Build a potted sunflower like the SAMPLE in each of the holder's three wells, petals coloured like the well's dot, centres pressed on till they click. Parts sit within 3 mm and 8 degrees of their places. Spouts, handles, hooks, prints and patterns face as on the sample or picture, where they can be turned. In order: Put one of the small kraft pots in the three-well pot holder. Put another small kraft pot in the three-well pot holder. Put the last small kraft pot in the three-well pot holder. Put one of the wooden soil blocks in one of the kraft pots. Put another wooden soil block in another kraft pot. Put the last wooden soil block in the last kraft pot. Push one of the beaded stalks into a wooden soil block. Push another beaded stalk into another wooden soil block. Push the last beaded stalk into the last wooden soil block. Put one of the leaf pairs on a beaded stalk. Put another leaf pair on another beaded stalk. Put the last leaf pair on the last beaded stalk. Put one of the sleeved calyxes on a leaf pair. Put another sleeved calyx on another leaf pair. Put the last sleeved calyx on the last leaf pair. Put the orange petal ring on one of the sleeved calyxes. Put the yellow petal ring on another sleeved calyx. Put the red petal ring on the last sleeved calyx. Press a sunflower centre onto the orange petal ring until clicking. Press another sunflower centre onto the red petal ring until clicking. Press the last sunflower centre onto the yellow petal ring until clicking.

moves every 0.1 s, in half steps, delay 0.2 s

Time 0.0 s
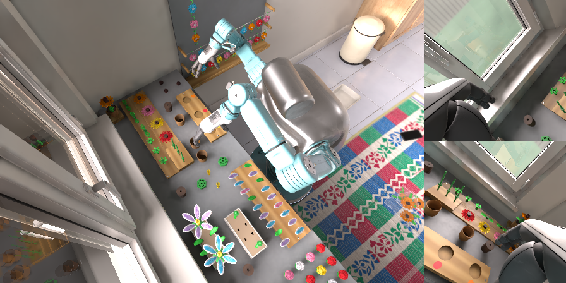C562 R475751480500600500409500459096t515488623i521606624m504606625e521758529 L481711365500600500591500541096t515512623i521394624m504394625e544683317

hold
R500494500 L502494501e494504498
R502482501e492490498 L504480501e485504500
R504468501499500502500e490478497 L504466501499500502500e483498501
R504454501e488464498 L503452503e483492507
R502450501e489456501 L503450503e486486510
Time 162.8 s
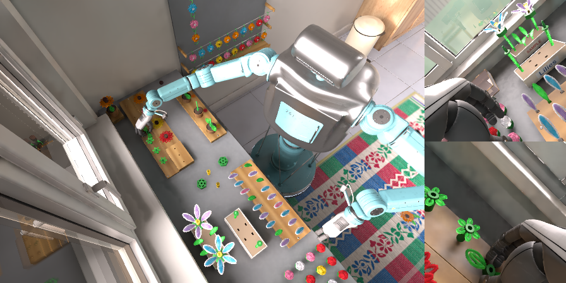C562 R391808427500600500418500443025t515527624i524567625m507567625e475748469 L585764290500600500580500560028t515475624i524432626m506432625e677713316

Rt500502500i500497500m500497500
R500502500t500504500i500495500m500495500
Ri500495500m500495500
Rt500504500i500495500m500495500
Rt500503500i500495500m500495500
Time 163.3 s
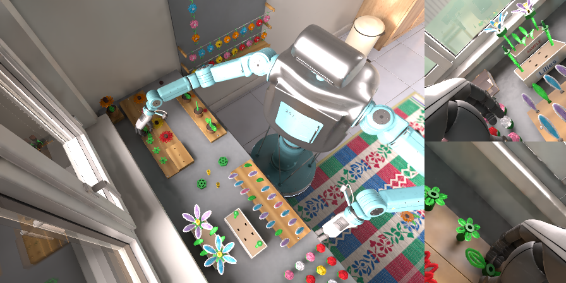C562 R391808427500600500418500443020t515529624i524564625m507564625e475748469 L585764290500600500580500560028t515475624i524432626m506432625e677713316

Rt500503500i500494500m500495500
R500504500500500500500t500503500i500494500m500495500
Rt500499500i500494500m500499500
R502504501i500493499
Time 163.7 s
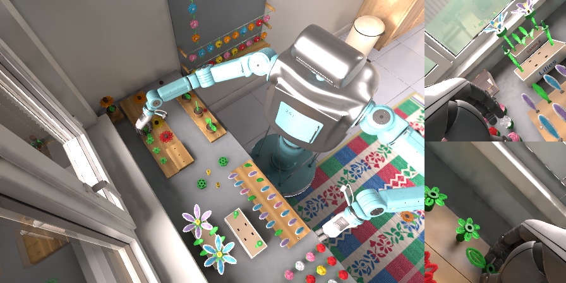C562 R391808427500600500418500443012t515532624i524559626m507558626e475748469 L585764290500600500580500560028t515475624i524432626m506432625e677713316

Rt500505499i499497499m500497499
R502502501t501508498m500496498
R502492501
R500480500i499498499
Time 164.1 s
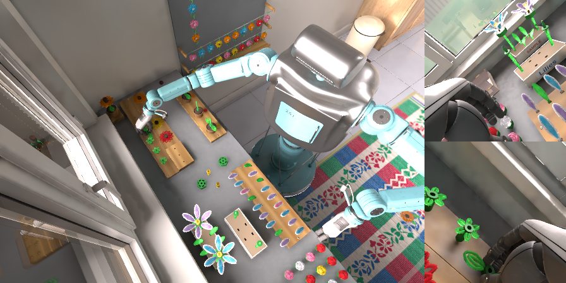C562 R391808427500600500417500444010t515531624i524556626m507557626e475748469 L585764290500600500580500560028t515475624i524432626m506432625e677713316

R498468499t500505499m499497499
R503460500
R515444507
R531428516i500498499
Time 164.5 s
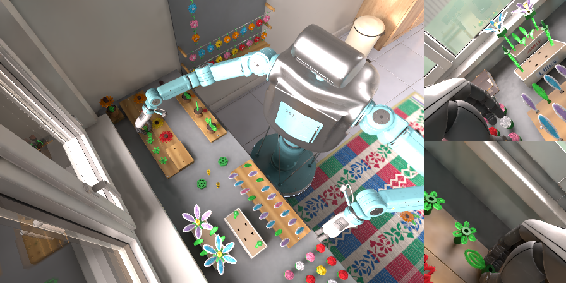C562 R391803427500600500417500443010t515532624i524557626m506557625e475746472 L585764290500600500580500560028t515475624i524432626m506432625e677713316

R555426525500502500500
R574434530t501506499
R585442532i499497499e546476585
R590448533t500507498e557502569
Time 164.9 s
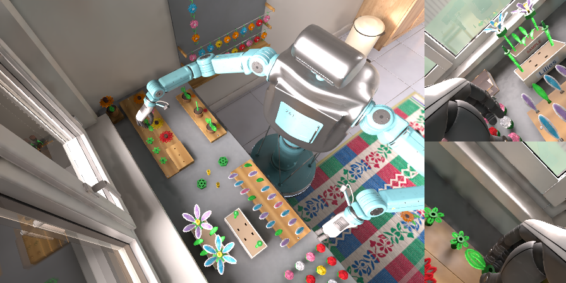C562 R400789431499600500417499444010t515532624i524557625m506557625e480739489 L585764290500600500580500560028t515475624i524432626m506432625e677713316

R590454539t500506498
R590456542
R592456543500502497500
R593458544
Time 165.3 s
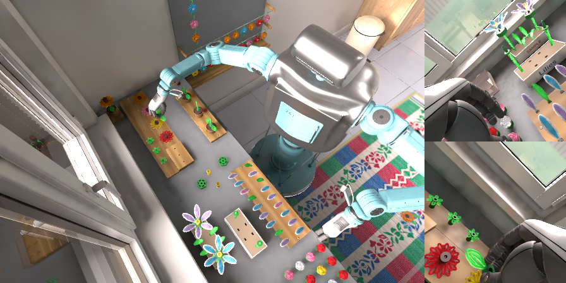C562 R418778438499600500417499444009t515532624i524557625m506557626e493742502 L585764290500600500580500560028t515475624i524432626m506432625e677713316

R593460544501502498500
R593464544
R595474543
R592488540
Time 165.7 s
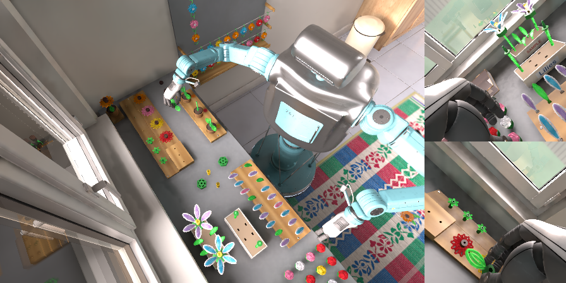C562 R438769447499600500416499446009t515532624i524557625m506557626e509748509 L585764290500600500580500560028t515475624i524432626m506432625e677713316

R566510530
R536526517
R514524509t500505499i500498500
R506514505
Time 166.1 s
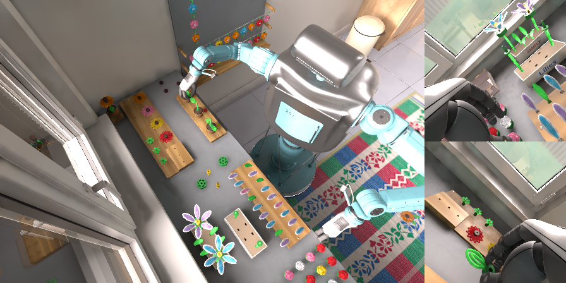C562 R454768454499600500416499446009t515532624i524557625m506557626e524752511 L585764290500600500580500560028t515475624i524432626m506432625e677713316

hold
hold
hold
R510504498498502499500
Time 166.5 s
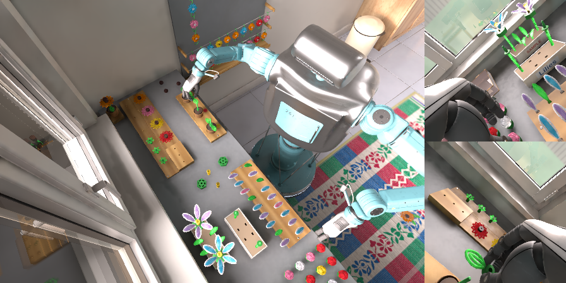C562 R456771455500600500416500446010t515532624i524557626m506557626e526752511 L585764290500600500580500560028t515475624i524432626m506432625e677713316

R518506497498504499500
R521510497500504500500
R515512497
R510514498500502500500
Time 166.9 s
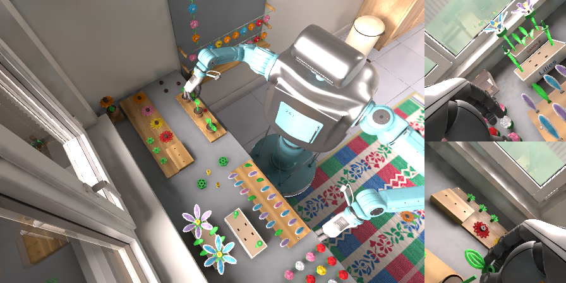C562 R459772455500600500415500447010t515532624i524557626m506557626e529753511 L585764290500600500580500560028t515475624i524432626m506432625e677713316

R506514500
R503514500
R500512500
R500510500
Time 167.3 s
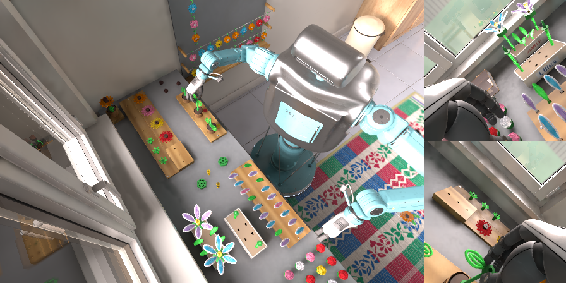C562 R460775454500600500415500448010t515532624i524557626m506557626e532754510 L585764290500600500580500560028t515475624i524432626m506432625e677713316

R500510500
hold
hold
hold
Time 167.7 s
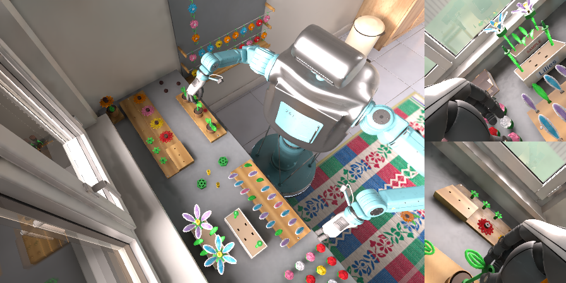C562 R460777454500600500415500448010t515532624i524557626m506557626e533755510 L585764290500600500580500560028t515475624i524432626m506432625e677713316

R502520501
R503540503
R502554501
R501556498
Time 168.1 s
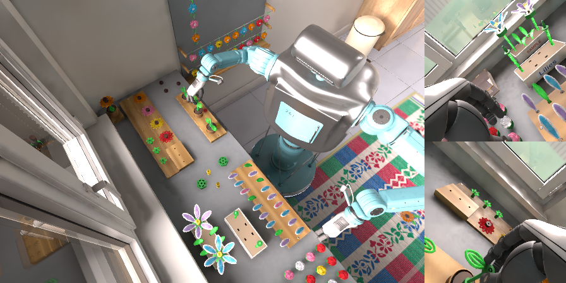C562 R460781455500600500415500448010t515532624i524557626m506557626e535756509 L585764290500600500580500560028t515475624i524432626m506432625e677713316

R500552500
R502540501
R502522501
hold
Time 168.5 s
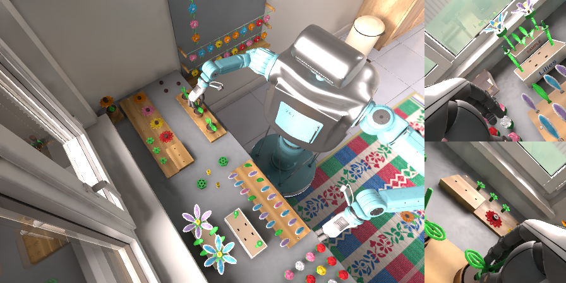C562 R460792455500600500415500448010t515532624i524557626m506557626e539758507 L585764290500600500580500560028t515475624i524432626m506432625e677713316

hold
hold
Rt500503499i500499499m500499499
R500498500t500501500i500499500m500499500
Rt500499500i500501500m500501500
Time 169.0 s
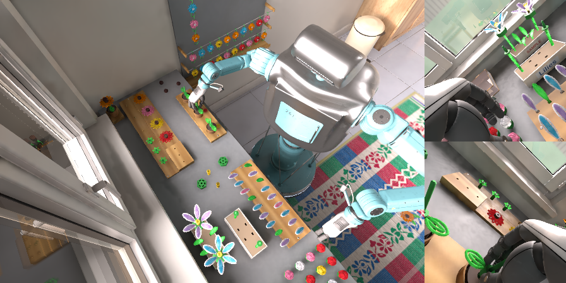C562 R461793455500600500415500448010t515532624i524557626m506557626e540759506 L585764290500600500580500560028t515475624i524432626m506432625e677713316

Rt500498500i500502500m500502500
R500498500t500498500i500503500m500503500
R500496500t500497500i500503500m500503500
R500486500t500492500i500511500m500509500
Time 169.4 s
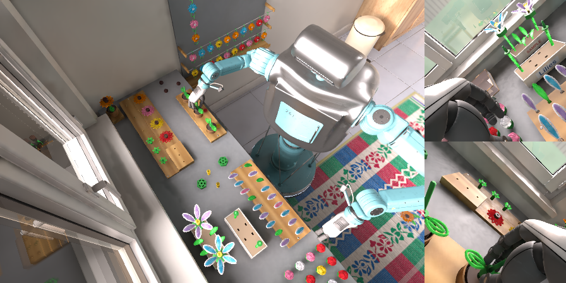C562 R461792455500600500415500448014t515530624i524559626m506559626e540758507 L585764290500600500580500560028t515475624i524432626m506432625e677713316

R500472500t500488500i500515500m500514500
R498454499t500484500i500517500m500517500
R498442499i500513500m500514500
R500436500t500494500
